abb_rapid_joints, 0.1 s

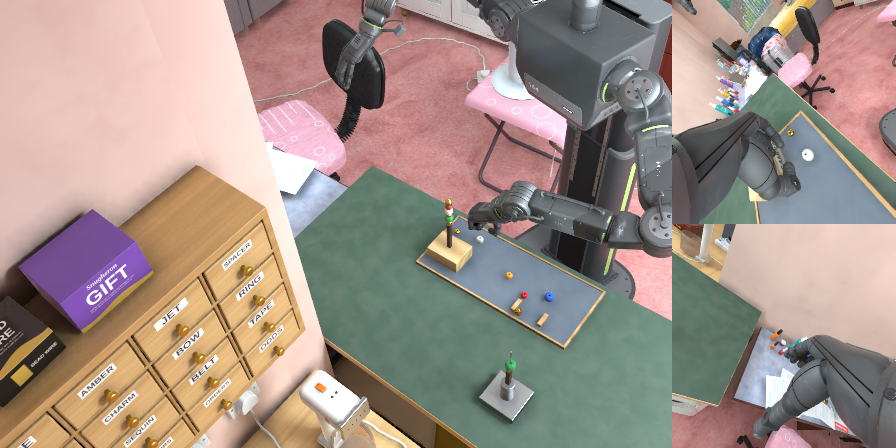R joints -1 108 13 121 89 -61 39, 456 -350 316, 0 0 -100, 100 0 0, 81, tips 13 -10 103, 18 89 104, 3 90 105, -11 90 102, -24 88 86. L joints 54 53 -73 120 72 -54 -15, 415 94 75, 5 2 -100, -24 97 1, 12, tips 14 -22 90, 14 -57 92, 5 -37 63, -8 -34 55, -18 -33 50. Torso joints 769. Base. Camera 1162 920 1433, -26 -60 -76, -83 53 -14
T_ROB_R: MoveAbsJ [-0.6,107.7,13.0,121.3,89.0,-60.8,39.3], vmax, fine, tool0;
T_ROB_R: g_MoveTo 80.6;
T_ROB_R: Set_thumb [12.5,-10.4,103.3];
T_ROB_R: Set_index [17.7,89.0,104.3];
T_ROB_R: Set_middle [3.3,89.6,105.3];
T_ROB_R: Set_ring [-10.5,89.9,102.2];
T_ROB_R: Set_little [-23.7,87.8,85.8];
T_ROB_L: MoveAbsJ [54.1,53.0,-72.7,120.4,71.9,-53.7,-15.1], vmax, fine, tool0;
T_ROB_L: g_MoveTo 12.2;
T_ROB_L: Set_thumb [14.0,-22.0,90.4];
T_ROB_L: Set_index [14.3,-56.9,91.5];
T_ROB_L: Set_middle [5.5,-36.7,62.7];
T_ROB_L: Set_ring [-8.3,-34.0,55.3];
T_ROB_L: Set_little [-18.1,-32.7,50.2];
Set_torso [769.2];
Set_base [0.0,0.0,0.0];

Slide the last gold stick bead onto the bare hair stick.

T_ROB_R: MoveAbsJ [-0.5,107.6,13.0,121.2,89.2,-60.9,39.2], vmax, fine, tool0;
T_ROB_L: MoveAbsJ [55.8,40.5,-76.2,110.5,70.6,-53.6,-19.3], vmax, fine, tool0;
T_ROB_L: g_MoveTo 12.5;
T_ROB_L: Set_thumb [14.0,-21.8,90.5];
T_ROB_L: Set_index [14.5,-57.2,91.3];
T_ROB_L: Set_middle [5.5,-36.7,62.8];
T_ROB_L: Set_ring [-8.4,-34.1,55.1];
T_ROB_L: Set_little [-17.9,-32.7,50.2];
Set_base [-0.1,0.0,0.0];
